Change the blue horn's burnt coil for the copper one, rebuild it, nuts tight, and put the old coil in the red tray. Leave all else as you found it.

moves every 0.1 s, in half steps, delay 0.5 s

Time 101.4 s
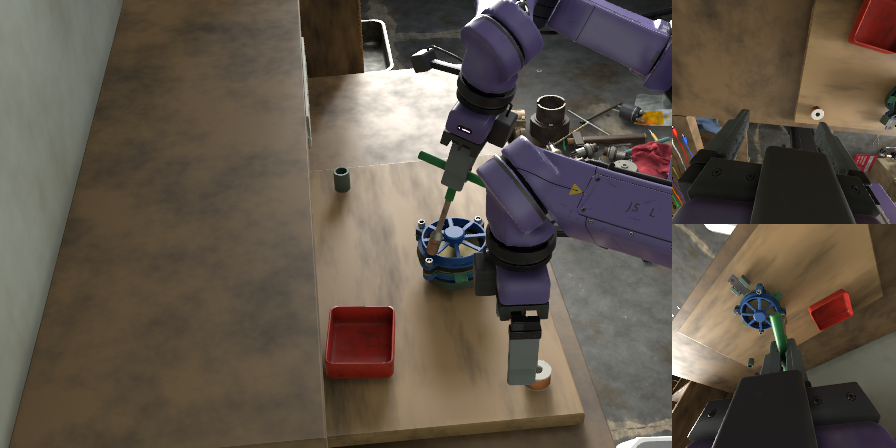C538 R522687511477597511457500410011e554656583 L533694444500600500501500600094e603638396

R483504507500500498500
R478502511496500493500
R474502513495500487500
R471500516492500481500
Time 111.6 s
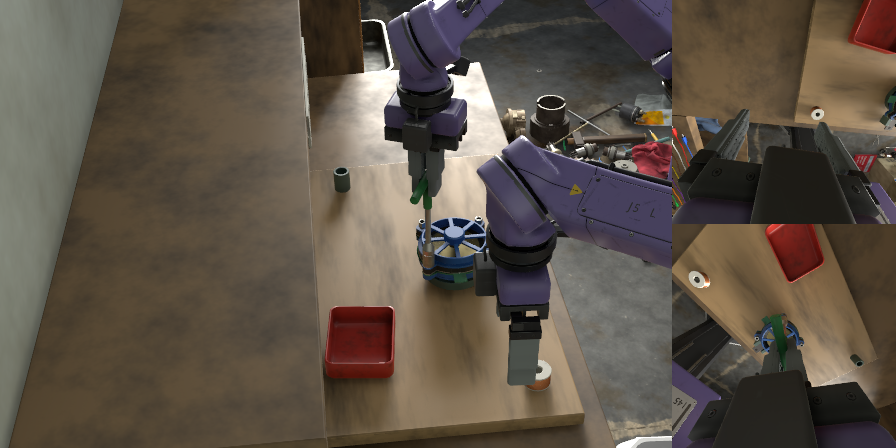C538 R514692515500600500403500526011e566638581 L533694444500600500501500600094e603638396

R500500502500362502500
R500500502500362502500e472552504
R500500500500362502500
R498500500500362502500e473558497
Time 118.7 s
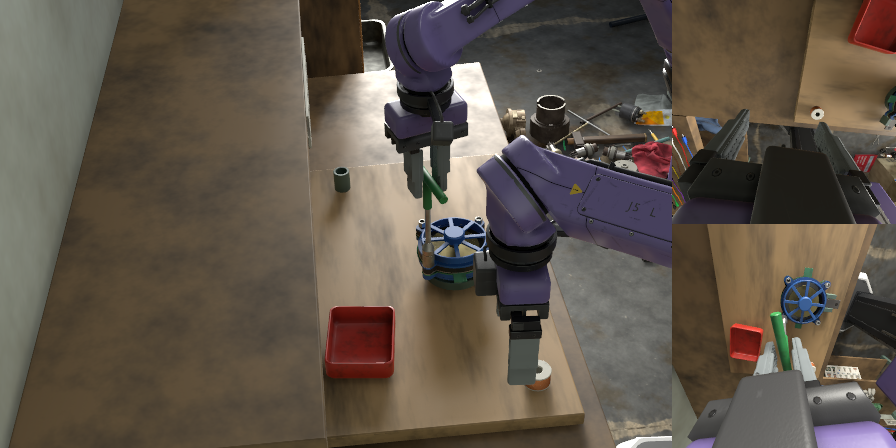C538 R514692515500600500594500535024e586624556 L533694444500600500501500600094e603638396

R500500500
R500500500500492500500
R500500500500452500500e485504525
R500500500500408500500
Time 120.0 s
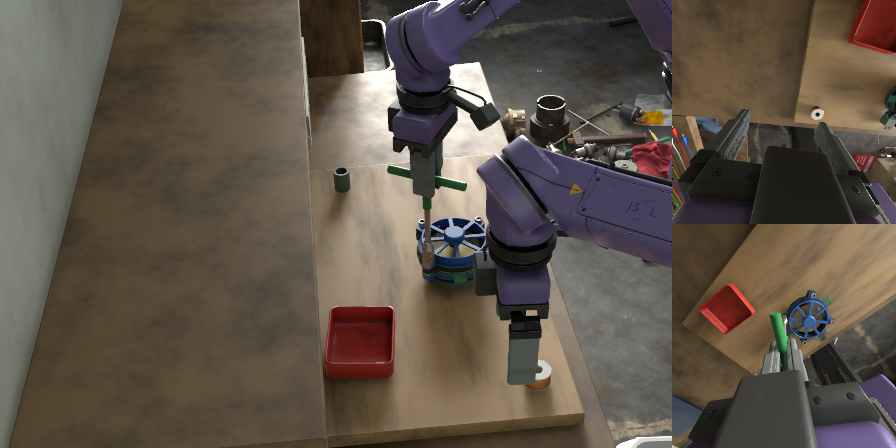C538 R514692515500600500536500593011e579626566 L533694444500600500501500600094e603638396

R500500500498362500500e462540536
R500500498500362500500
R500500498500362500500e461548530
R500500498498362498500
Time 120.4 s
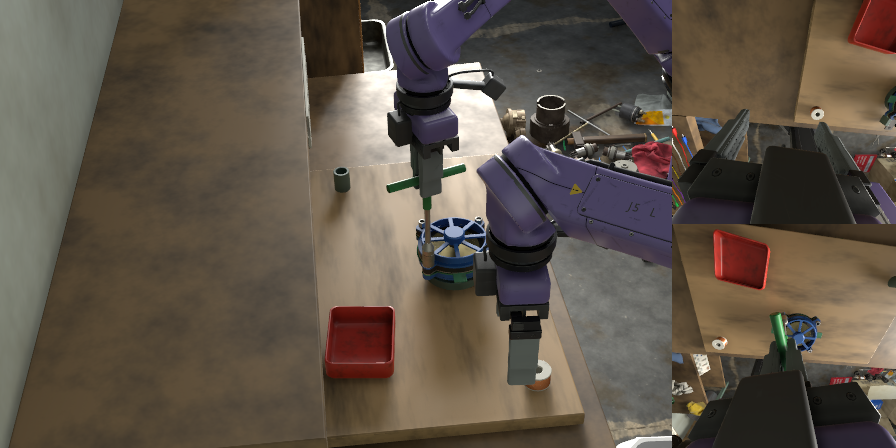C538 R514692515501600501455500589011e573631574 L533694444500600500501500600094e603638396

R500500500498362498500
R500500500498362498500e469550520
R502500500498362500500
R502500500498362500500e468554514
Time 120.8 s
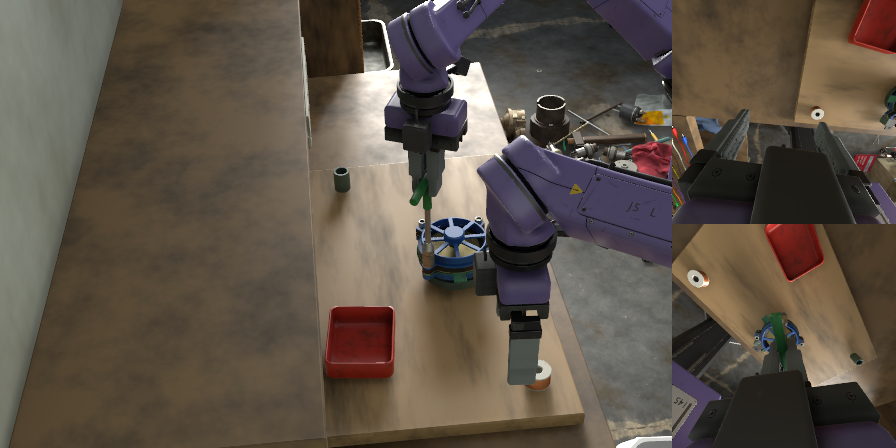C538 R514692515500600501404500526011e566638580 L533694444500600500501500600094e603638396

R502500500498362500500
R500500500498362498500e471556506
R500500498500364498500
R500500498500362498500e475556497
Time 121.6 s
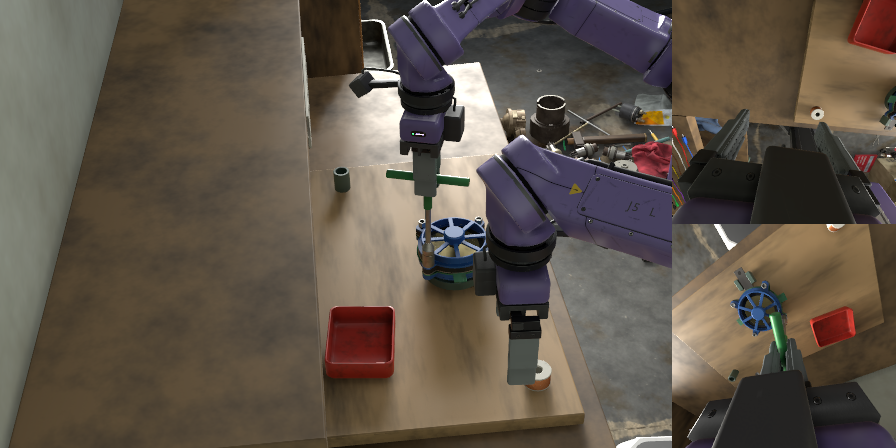C538 R514692515499600500484500401011e555655586 L533694444500600500501500600094e603638396

R500500500500362498500
R502500500498362500500
R502500500498370500500
R502500500498408500500
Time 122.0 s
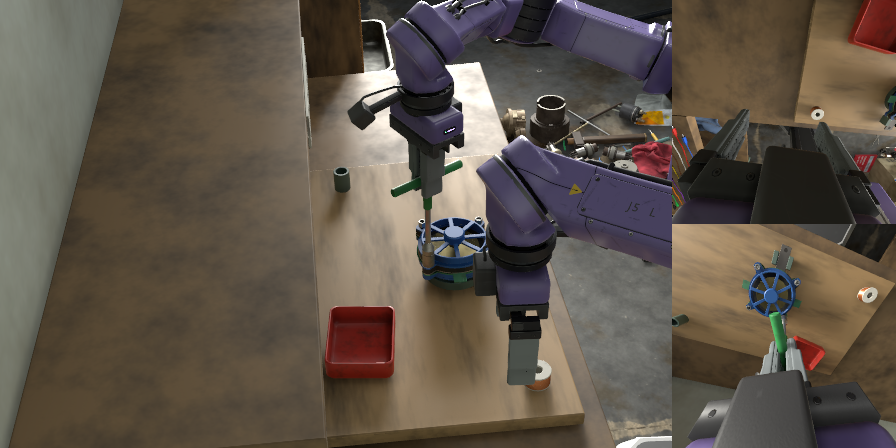C538 R514692515499600501563501422011e551664585 L533694444500600500501500600094e603638396

hold
hold
hold
R500500498500500498500
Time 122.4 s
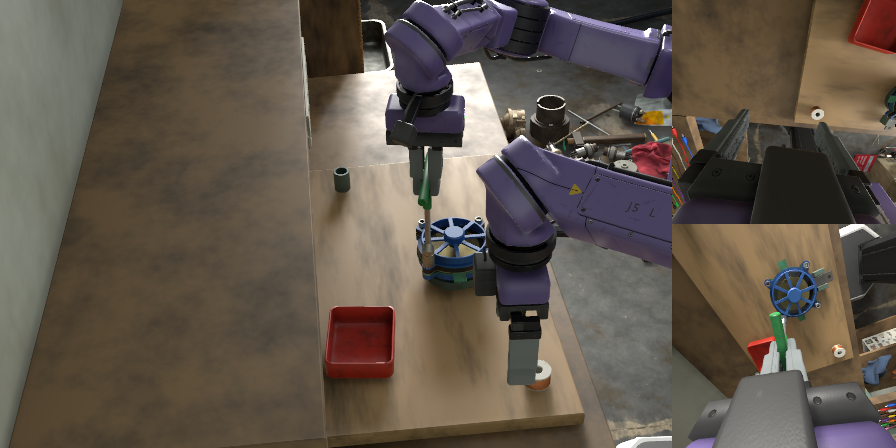C538 R513692515500600500600500494011e550669584 L533694444500600500501500600094e603638396

hold
hold
hold
R502500500498500500513
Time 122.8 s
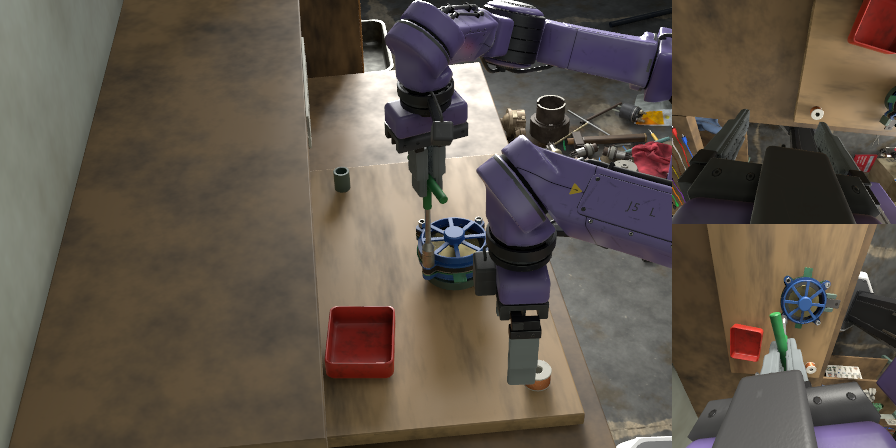C538 R514692515500600500594501534011e549673583 L533694444500600500501500600094e603638396

hold
hold
hold
R500494502
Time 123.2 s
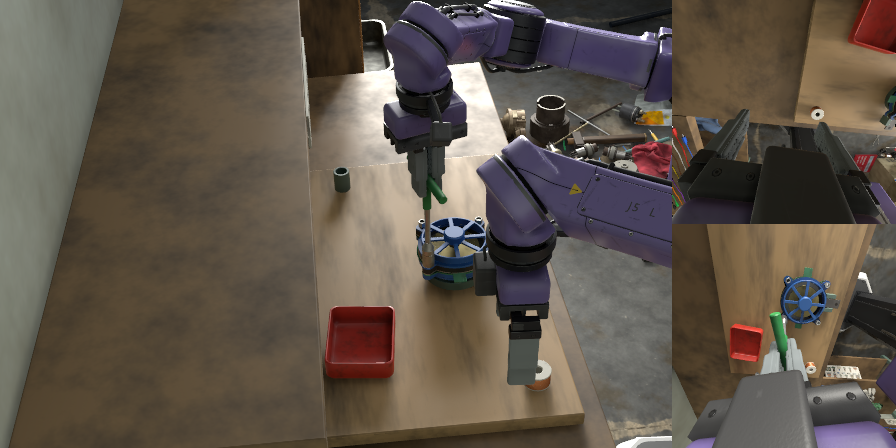C538 R513692515500600500594500534011e549672582 L533694444500600500501500600094e603638396

R500470502
R500446502500508500500
R500450500500546500500e513448493
R502472500500590500500e515452501
R502494500502624500500e518454509
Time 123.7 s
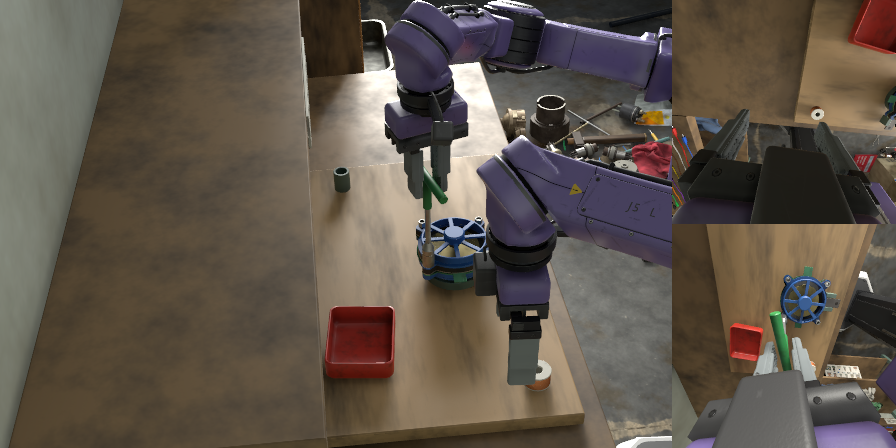C538 R514692515500600499594500534024e548673583 L533694444500600500501500600094e603638396

R498498502500636500500
R498498500500638500500
R500498500500638500500e524452506
R502500500500638500500
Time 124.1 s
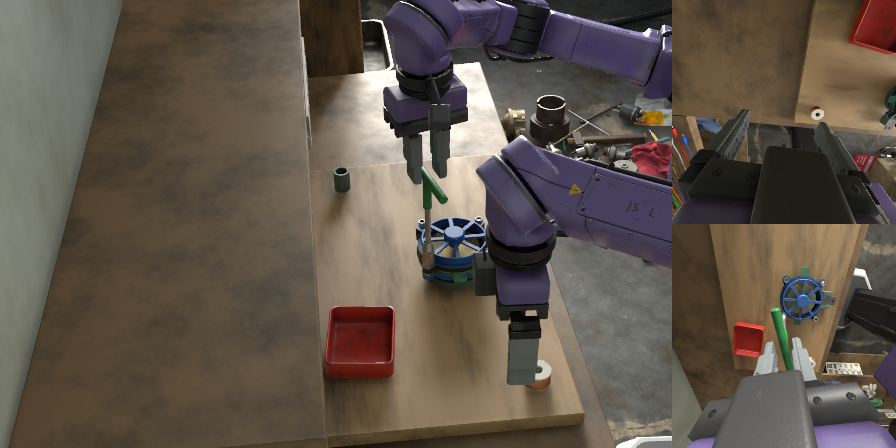C538 R514685515500600499596500527024e550666582 L533694444500600500501500600094e603638396

R500500500500638500500
R500500500500638500500
R500498500500638500500e531450492
R500498500500638500500
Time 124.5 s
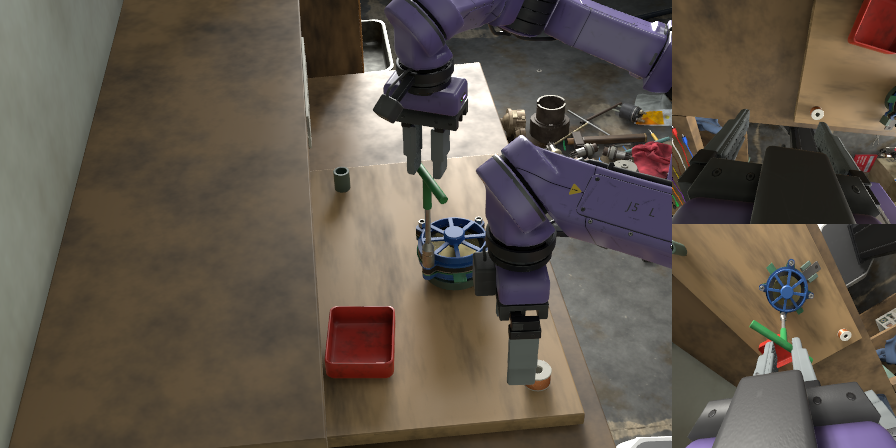C538 R514684515500600500588500452024e553658584 L533694444500600500501500600094e603638396

R500500500500638500500
R500500500500638500500e533456483
R500500502500638500500
R500498500500636500500
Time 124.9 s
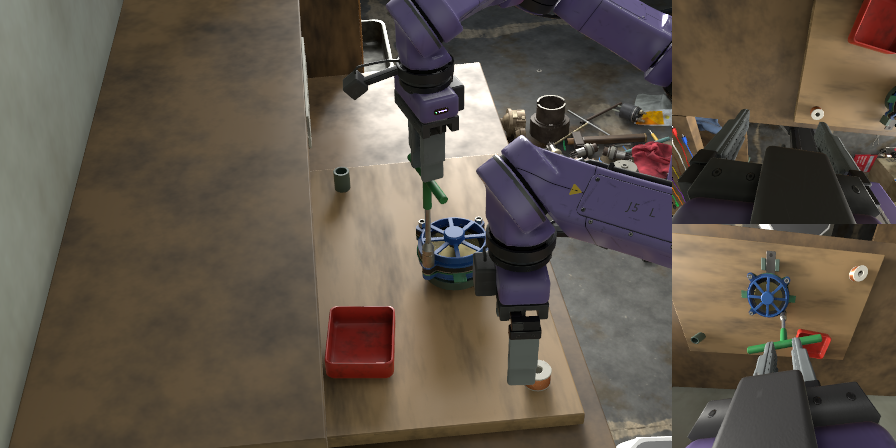C538 R514685515500600500523500403024e558649584 L533694444500600500501500600094e603638396

R500498500500638500500e535460473
R502498500502638500500
R500500500502638500500
R500500500500638500500
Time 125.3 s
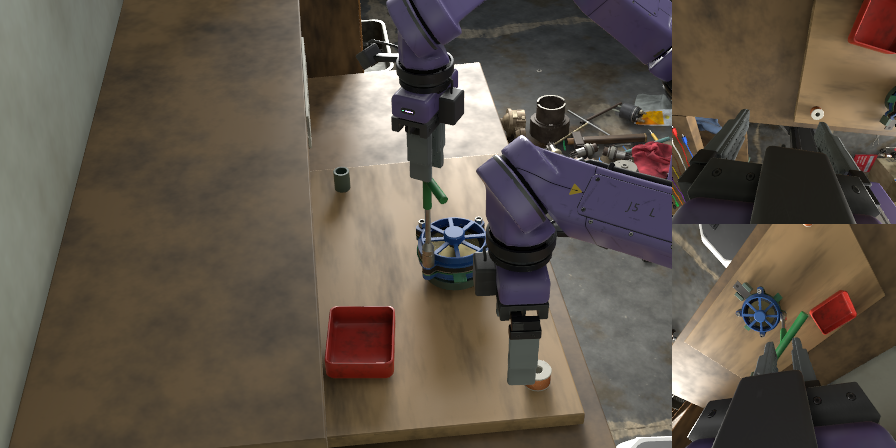C538 R514685515500600500443500418024e564640581 L533694444500600500501500600094e603638396

R500500500500636500500e536470464
R502500500500638500500
R500500500500638500500
R500500500500638500500
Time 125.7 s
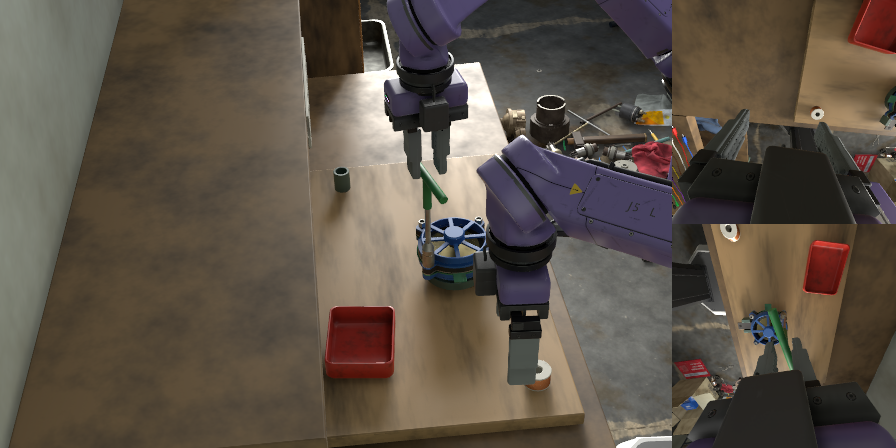C538 R514684515500600500401500488024e570633577 L533694444500600500501500600094e603638396

R500498500500636500500
R500498500500636500500e532488457
R500500502500638500500
R500500502500638500500e522494467
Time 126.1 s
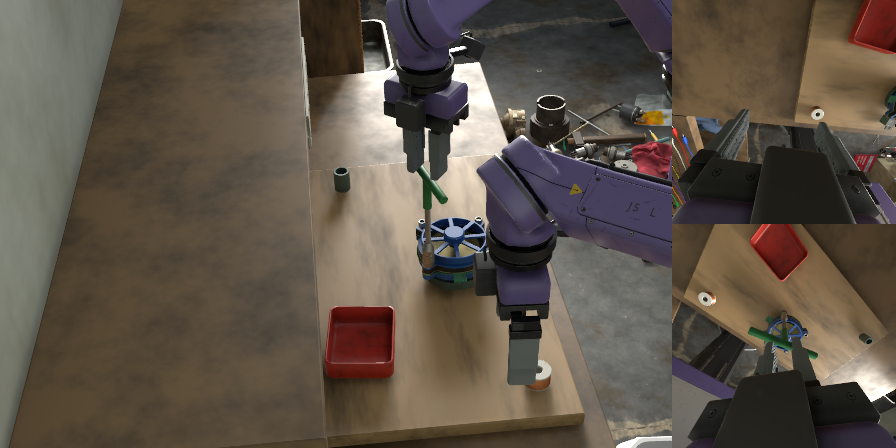C538 R514684515500600500418500557024e577628570 L533694444500600500501500600094e603638396

R500500500500638500500e513496481
R500498500500638500500e507498493
R500504500500630500500e503500495
R500530500500592500500
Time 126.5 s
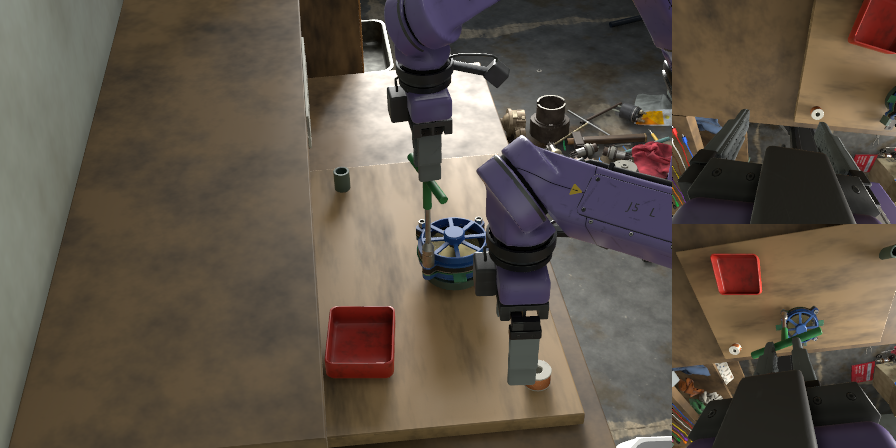C538 R514684515500600500498500600024e583624561 L533694444500600500501500600094e602638396

R500554500e493504504
R500550500e489504508
R500528500500502500500
hold
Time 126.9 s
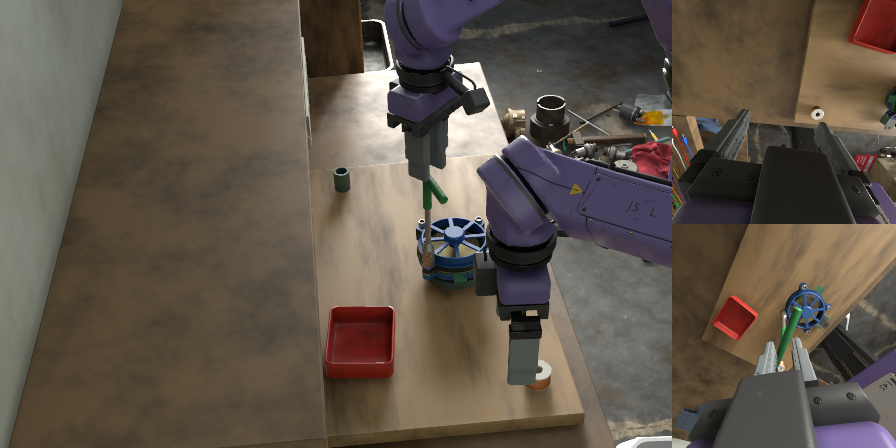C538 R514684515500600500573500569024e586623557 L533694444500600500501500600094e603638396

hold
hold
R500498500500498500476
hold
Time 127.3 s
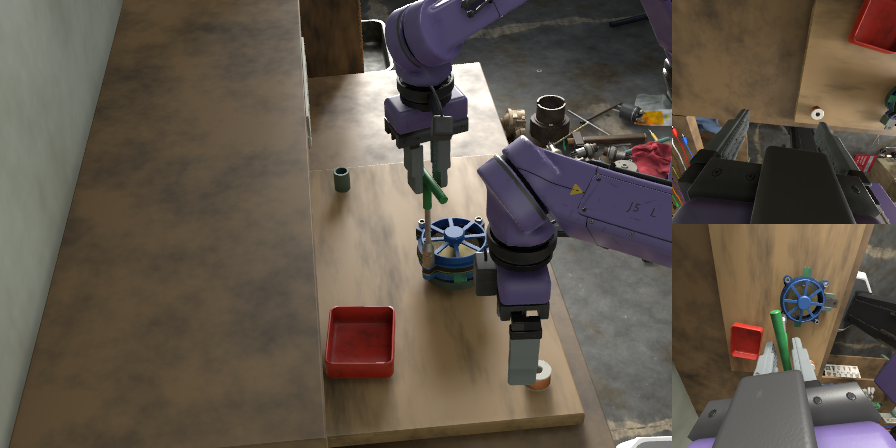C538 R514691515500600500594500534024e585624557 L533694444500600500501500600094e603638396

hold
hold
R500500500500494502500
R500500500500454500500
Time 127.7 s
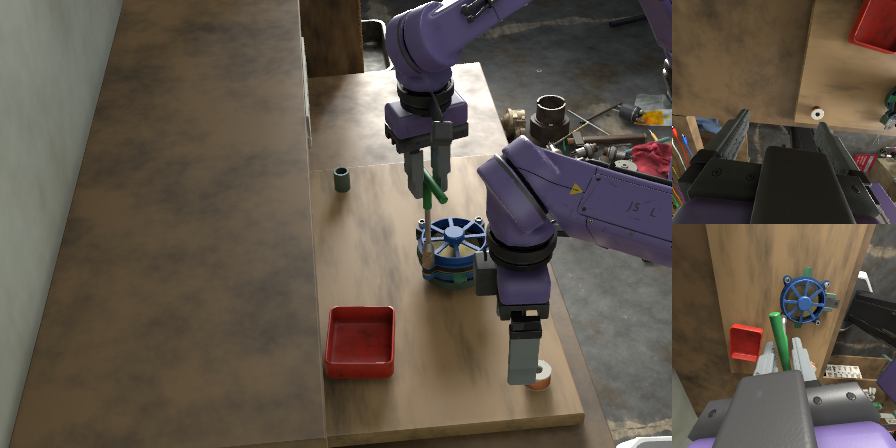C538 R514692515500600500594500534024e585624557 L533694444500600500501500600094e603638396

R500500500500410500500
R500500502500374500500
R500500502498364500500e465514558
R500500502498362500500
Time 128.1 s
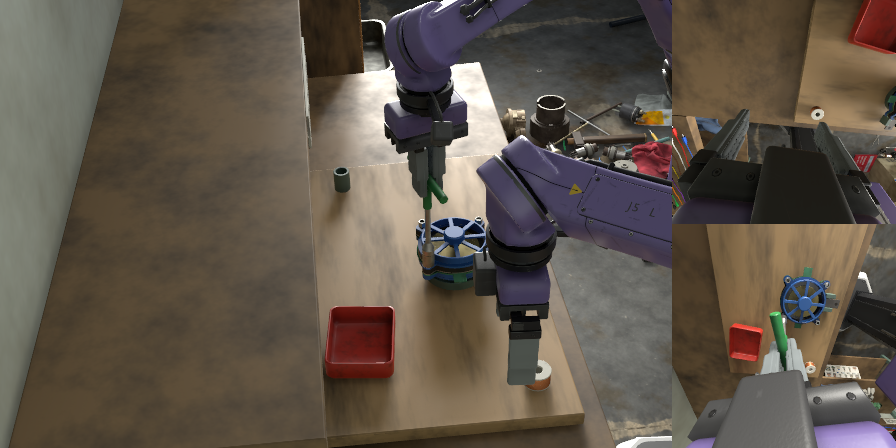C538 R514692515500600500594500534011e585624557 L533694444500600500501500600094e603638396

R498500500498362498500
R498500500500362498500e459528549
R500500500500362498500
R500500500498362500500
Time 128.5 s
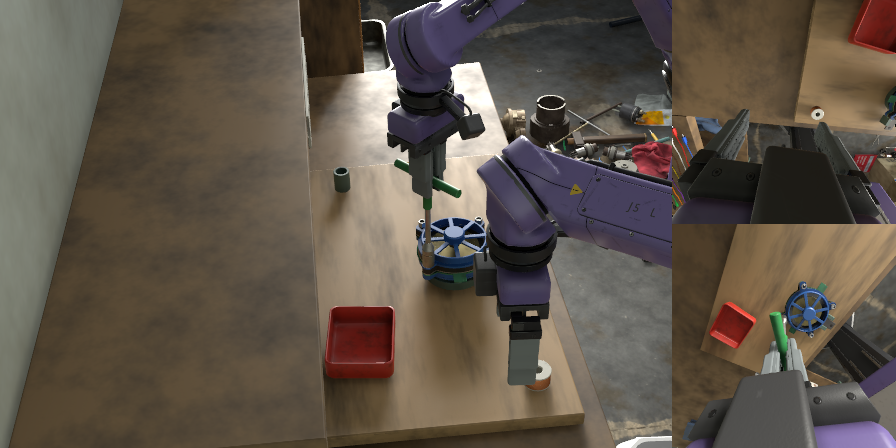C538 R514692515500600500563500577011e583625561 L533694444500600500501500600094e603638396

R500500500498362500500e462536542
R500500500498362500500
R500500498498364498500
R500500498500364498500e463544530
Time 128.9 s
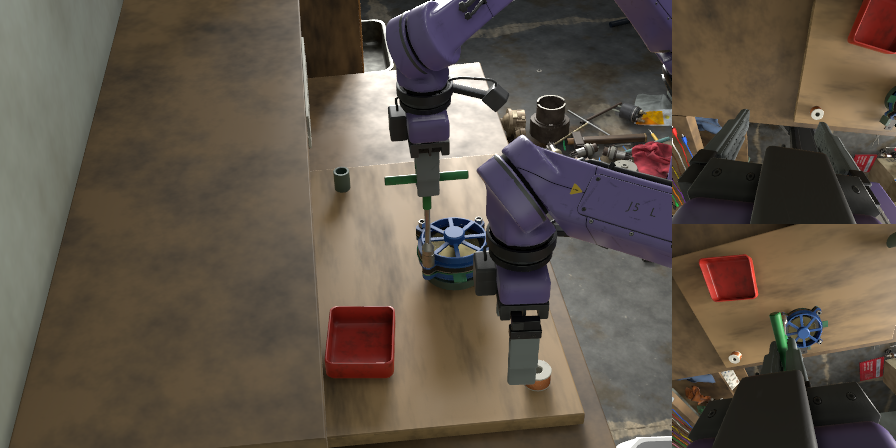C538 R514692515501600500495500600011e576628570 L533694444500600500501500600094e603638396

R502500498500362498500
R502500500498362498500
R502500500498362498500e466550525
R502500500498362498500
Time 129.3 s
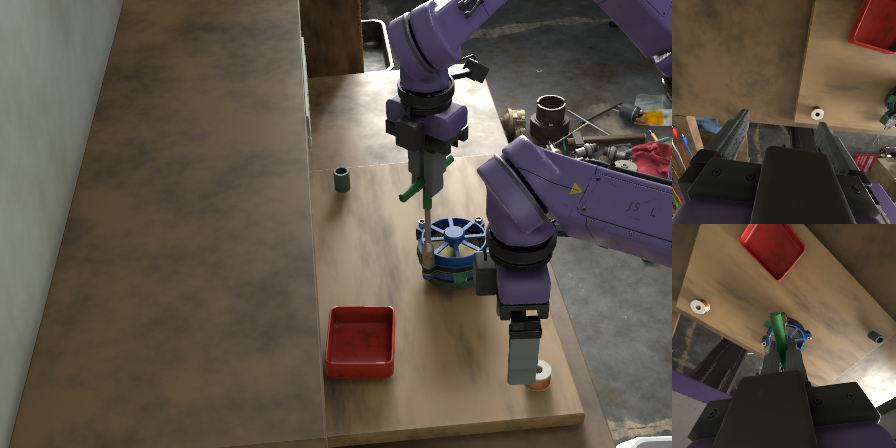C538 R514692515500600501416499555011e569634578 L533694444500600500501500600094e603638396

R502500500500362498500
R502500500500362498500e469554510
R502500500500362498500
R502500500500362498500
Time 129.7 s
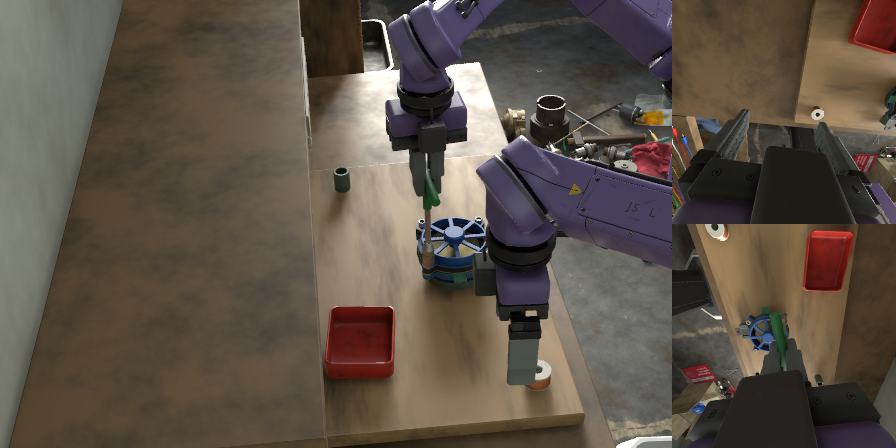C538 R513692515500600501403500475011e563642582 L533694444500600500501500600094e603638396

R502500500500362498500e474554501
R502500500500362498500
R502500500500362498500e475558495
R502500500500362498500
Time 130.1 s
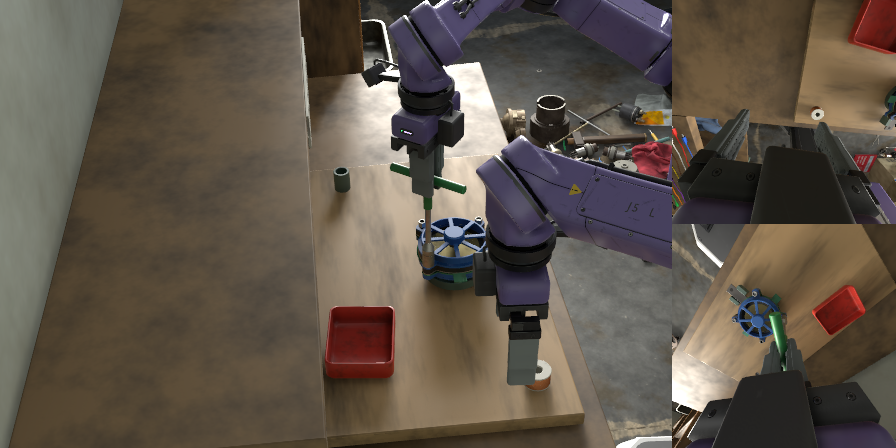C538 R514692515499600501454500411011e558650585 L533694444500600500501500600094e603638396

R502500500500362498500e486536493
R502500502500364498500e493522497
R502500502500364498500e495514497
R502500502500362498500
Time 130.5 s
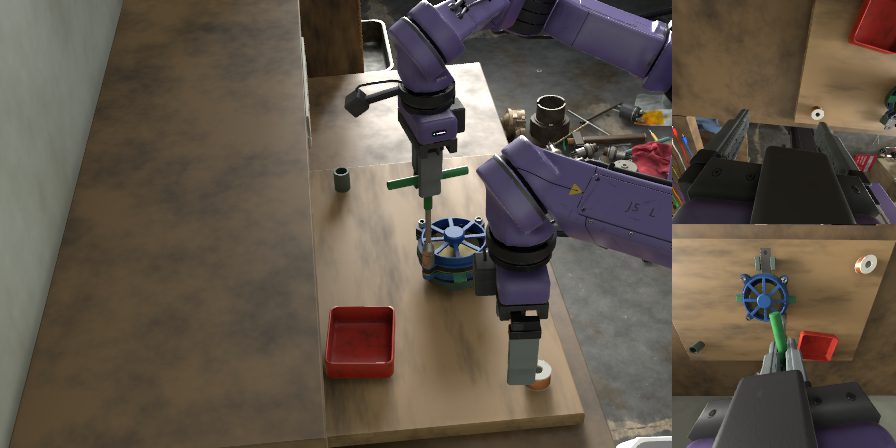C538 R513692515499600500536501407011e553660586 L533694444500600500501500600094e603638396

R502500500500370498500
R502500500500408500500
R502500500500454500500
hold
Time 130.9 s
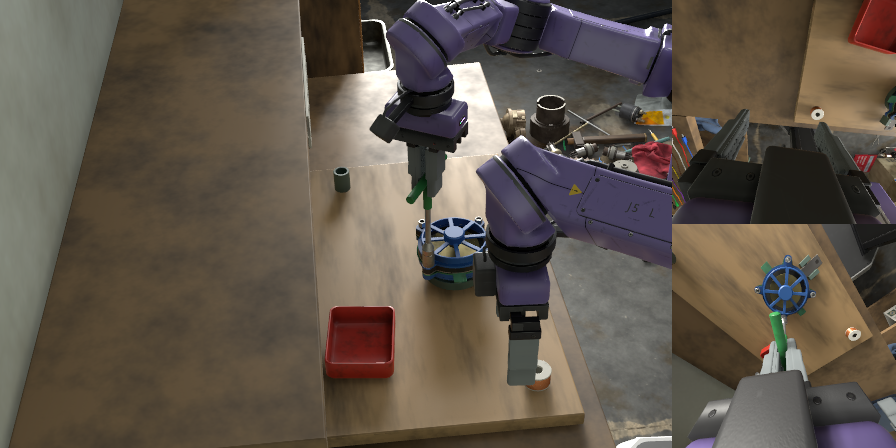C538 R514692515499600500593501464011e550667585 L533694444500600500501500600094e603638396

hold
hold
R500500500500500498513
hold
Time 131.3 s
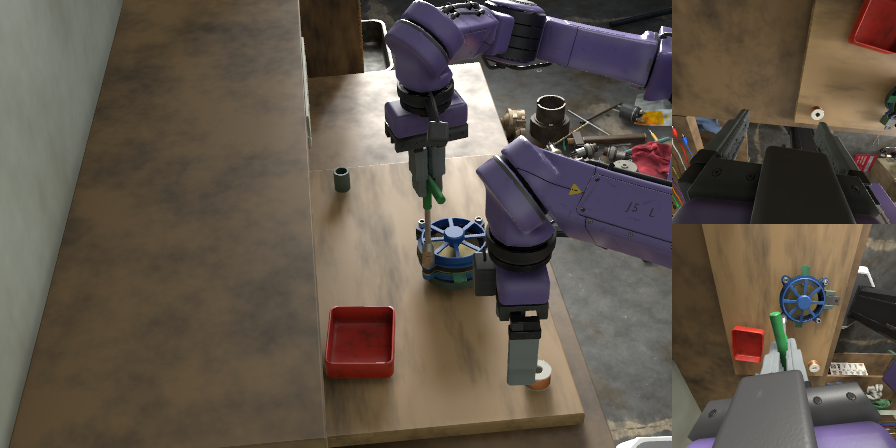C538 R514692515500600500595500532011e549671583 L533694444500600500501500600094e603638396

hold
hold
R500484500
R500454500
R500444500500526500500
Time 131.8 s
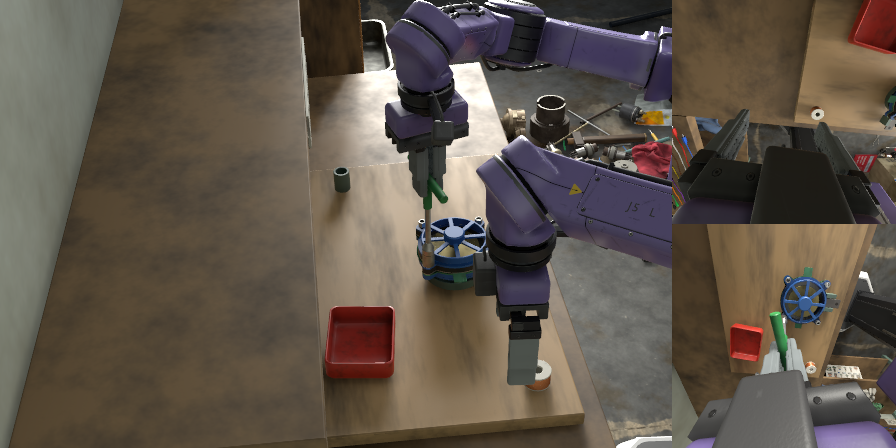C538 R514692515500600499594501534017e549672583 L533694444500600500501500600094e603638396

R500458500502570500500
R500484500502610500500
R500496502500632500500e520452510
R500500502500638502500
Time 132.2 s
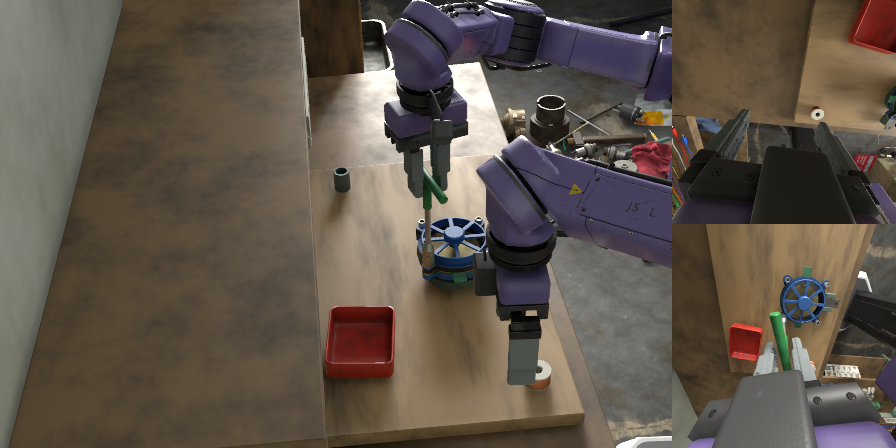C538 R514691515500600499594500534024e549672583 L533694444500600500501500600094e603638396

R500500502500638502500
R500500500500638500500e527450503
R500498500500638500500
R500498500500638500500
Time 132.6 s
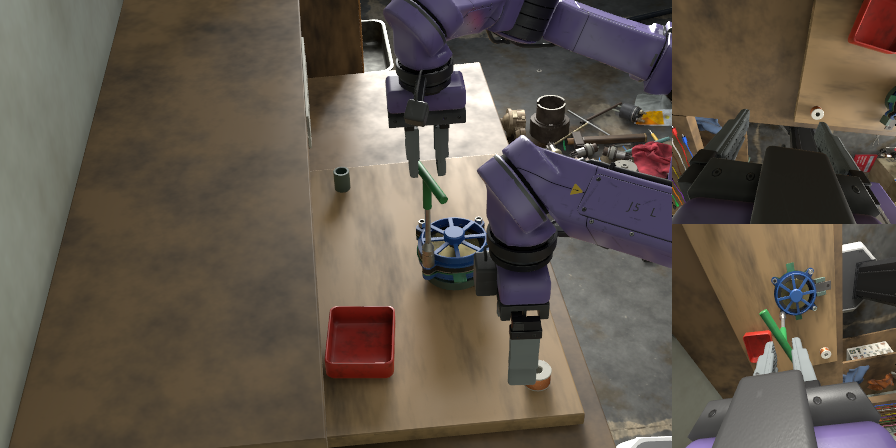C538 R514684515500600500600500492024e552661582 L533694444500600500501500600094e603638396

R500498500500636500500e529452492
R500500500500636500500
R500500500500638500500
R500500500500638500500e533454483
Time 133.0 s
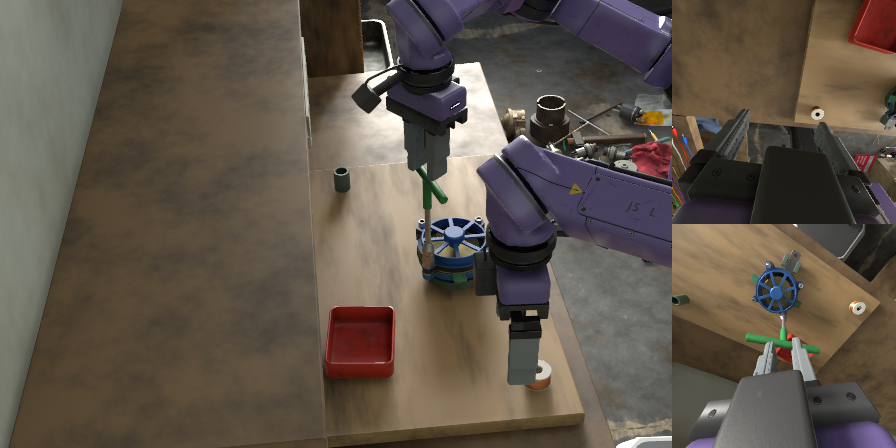C538 R514684515500600500560500420024e556653584 L533694444500600500501500600094e603638396

R500498500500638500500
R500500500500638500500
R500498500500638500500e537460472
R500500500502638500500
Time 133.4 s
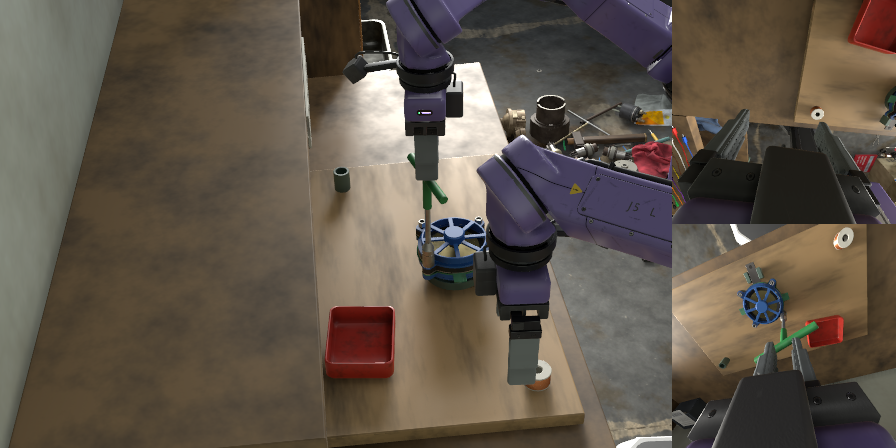C538 R514684515500600500482500402024e561644583 L533694444500600500501500600094e603638396

R500498500502638500500
R500500502502638500500
R500498500500636500500e536472464
R500500500500636500500
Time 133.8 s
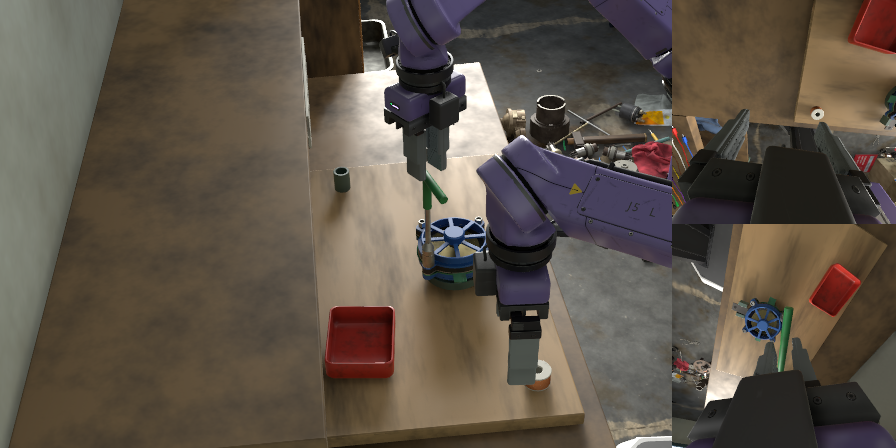C538 R514684515500600500414500448024e568636579 L533694444500600500501500600094e602638396

R500500500500638500500
R500500500500638500500
R502500500500638500500
R502500500500638500500
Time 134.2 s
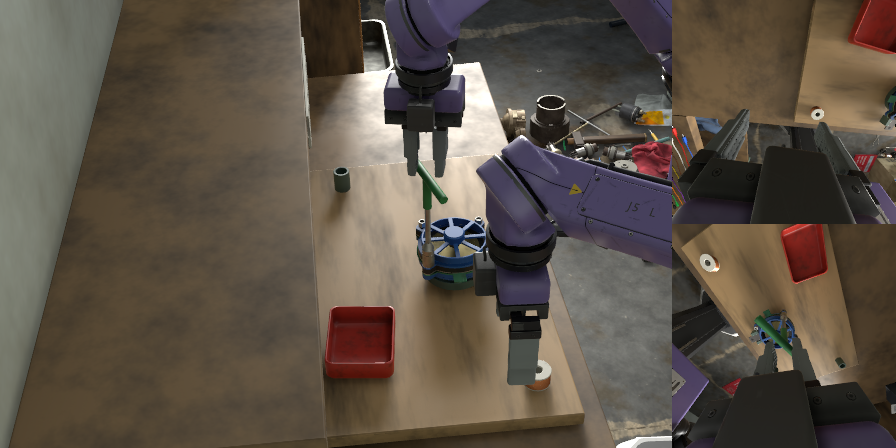C538 R514684515500600501404500529024e574630573 L533694444500600500501500600094e603638396

R500500502500638500500e530492455
R500498500500638500500e520496469
R500500500500638500500e508498488
R500500500500638500500e503498495
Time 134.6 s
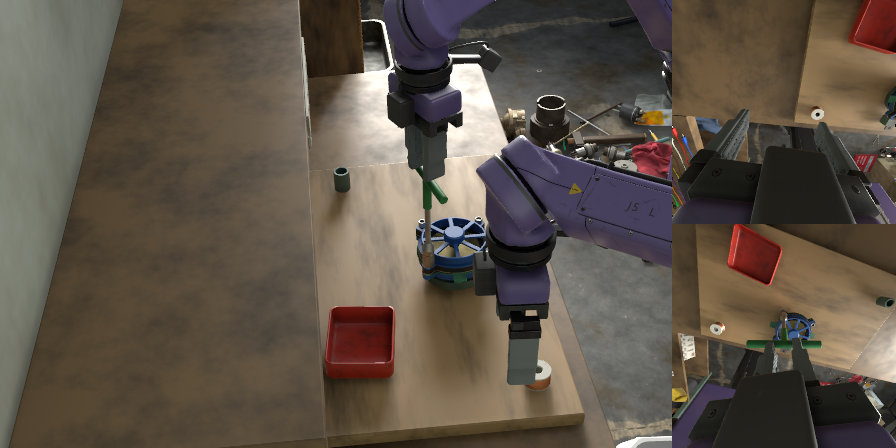C538 R514684515501600500458500591024e580626565 L533694444500600500501500600094e603638396

R500500502500638500500e500498500
R500516500500612500500e496500503
R500542500500568500500e493502504
R500554500
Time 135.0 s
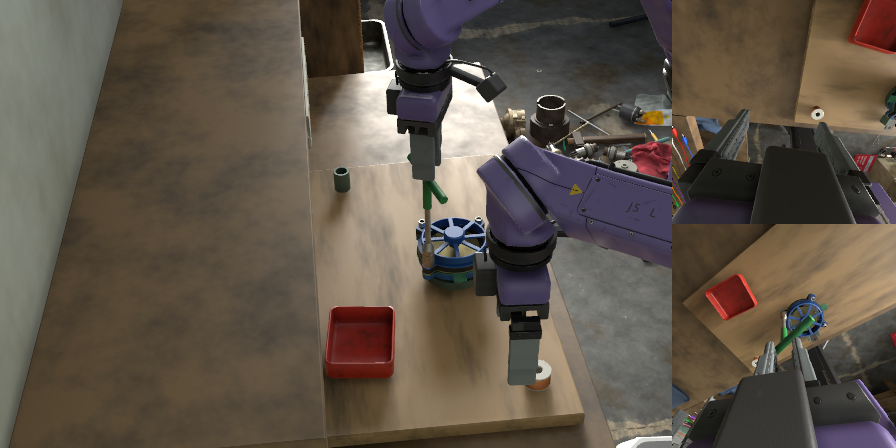C538 R514684515500600500539500592024e586624557 L533694444500600500501500600094e603638396

R500540500
hold
hold
hold
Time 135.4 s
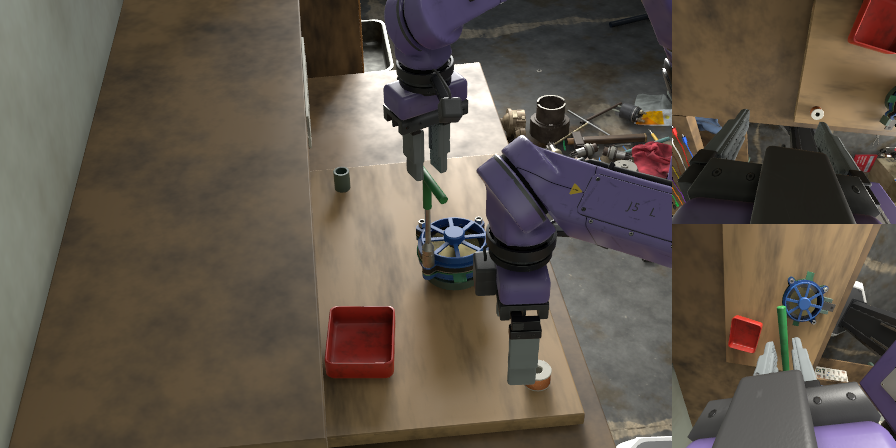C538 R514686515500600500592500540024e586623557 L533694444500600500501500600094e603638396

hold
R500498502500500500476
hold
hold
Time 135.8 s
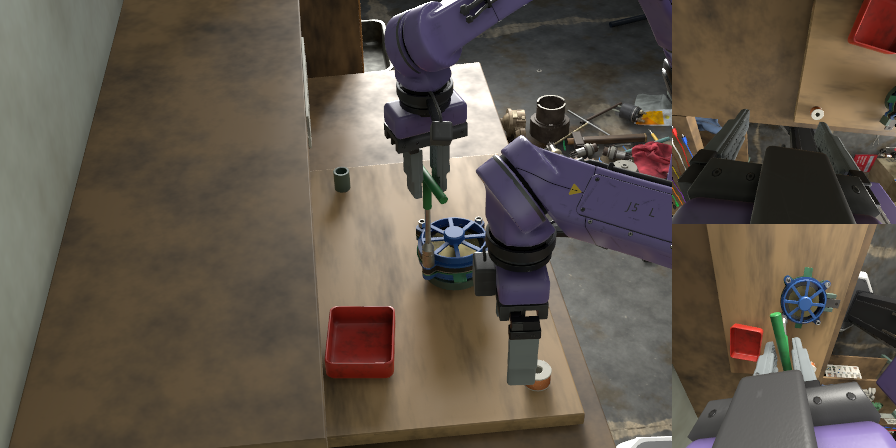C538 R514692515500600500594500534024e585624557 L533694444500600500501500600094e603638396

R500500500
R500500500500476500500
R500500500500432500500
R500500500500390500500
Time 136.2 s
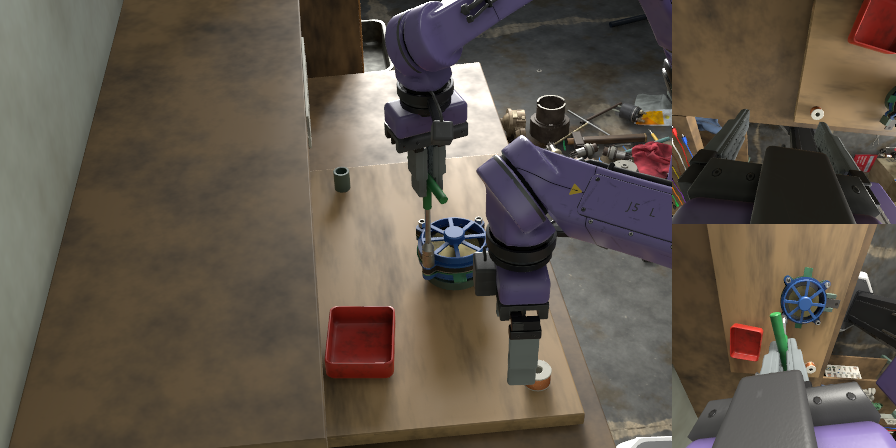C538 R514692515500600500594500534011e585624557 L533694444500600500501500600094e603638396

R500500500500370500500
R500500502500364500500e462518554
R500500502500364500500
R498500500500364498500
R498500500500364498500
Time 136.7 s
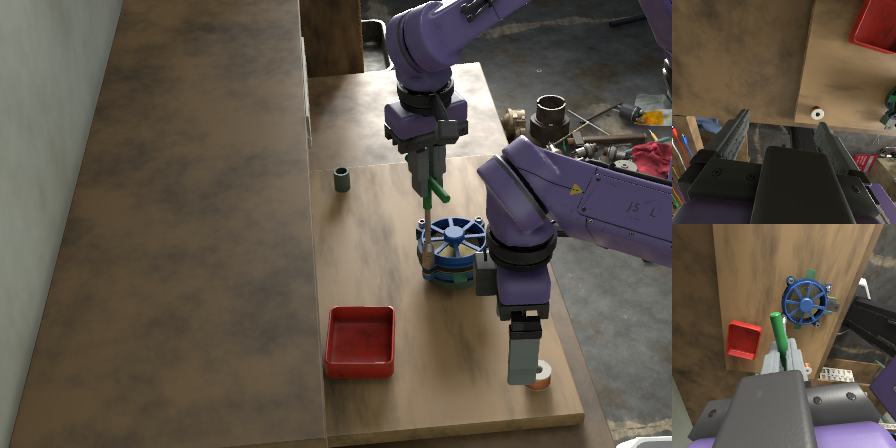C538 R514692515500600500588500547011e585624558 L533694444500600500501500600094e603638396

R500500500500364498500e460532545
R500500500498364500500
R500500500498366500500
R500500500498366498500e463538538
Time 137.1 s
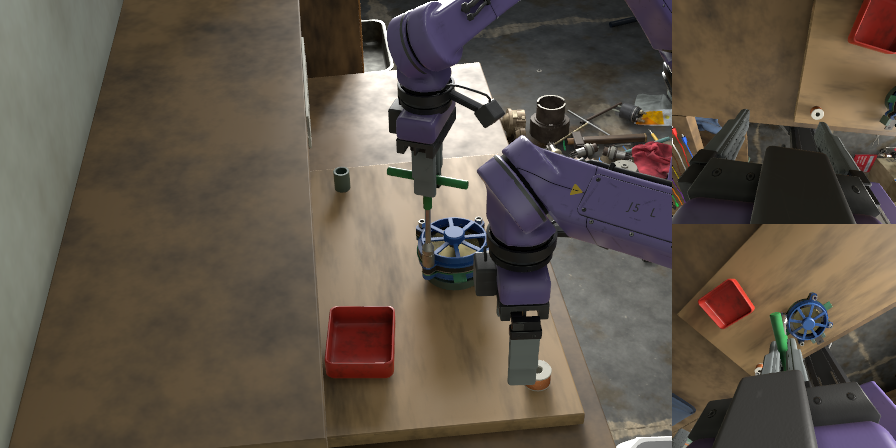C538 R514692515500600500527500596011e579627567 L533694444500600500501500600094e603638396

R500500500498364500500
R500500500498364500500e462546532
R500500500498364498500
R500500500500364498500
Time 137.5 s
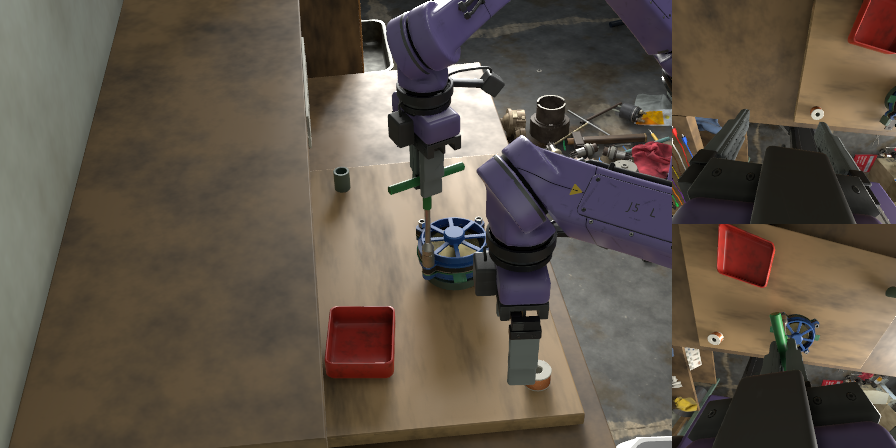C538 R514692515500600501448499585011e572632575 L533694444500600500501500600094e603638396

R502500500500364498500e467548521
R502500500500364500500
R502500500498364500500
R502500500500364498500e469552510
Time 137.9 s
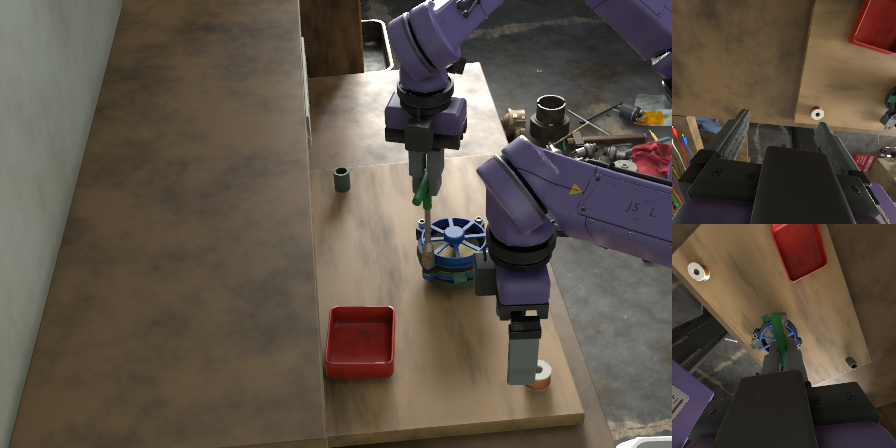C538 R514692515500600501402500520011e566638581 L533694444500600500501500600094e603638396

R502500500500364498500
R502500500500364498500
R502500500500364498500e474554501
R502500500500366500500
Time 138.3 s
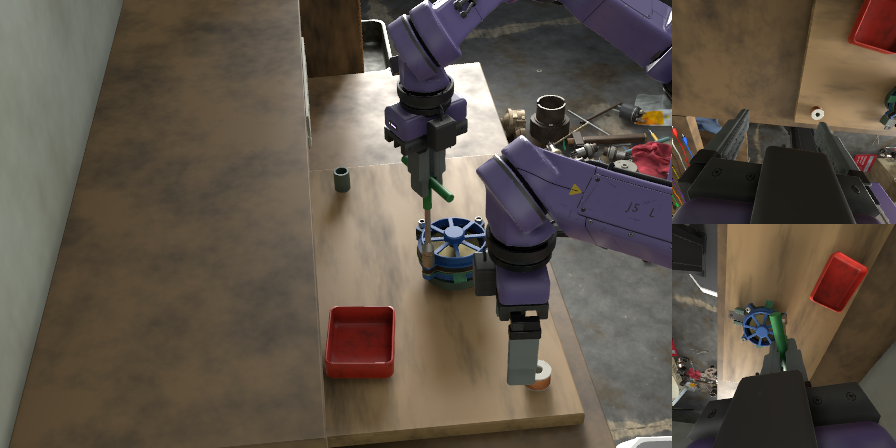C538 R514692515499600501419500441011e560646584 L533694444500600500501500600094e603638396

R500500500500364498500
R500500500500364498500
R500500500500364498500e489532494
R502500500500366500500
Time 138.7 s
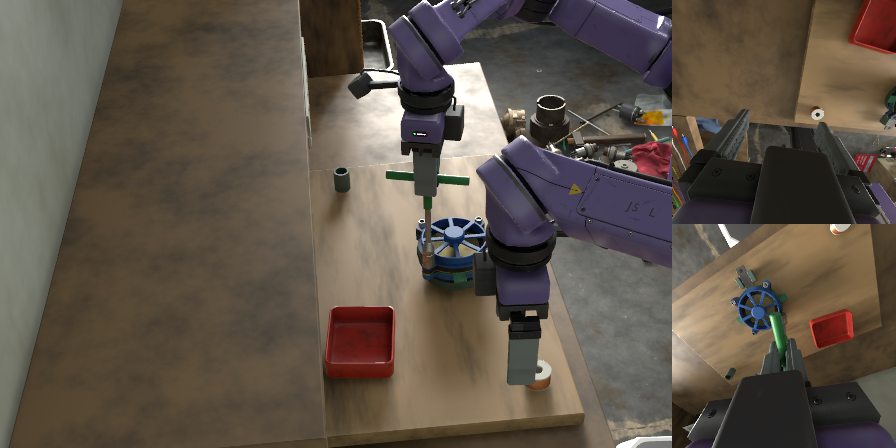C538 R514692515499600500488500401011e555655586 L533694444500600500501500600094e603638396

R502500500500390500500
R502500500500432500500
hold
hold
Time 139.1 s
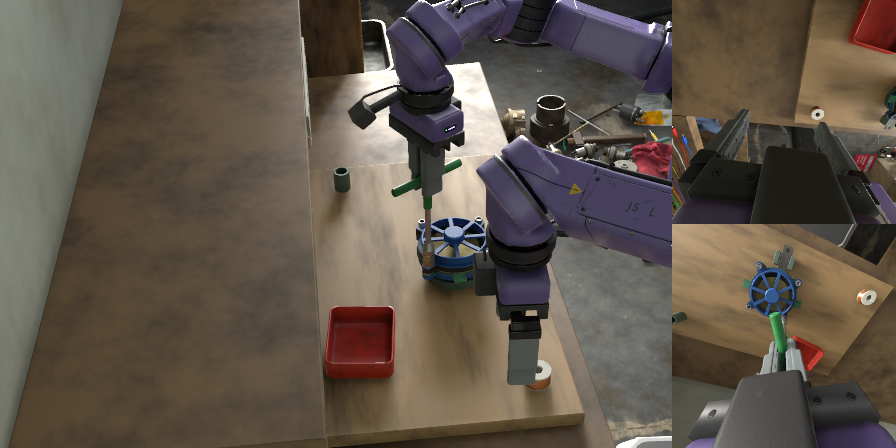C538 R513692515500600500565500424011e551664585 L533694444500600500501500600094e602638396

hold
hold
hold
R500484500
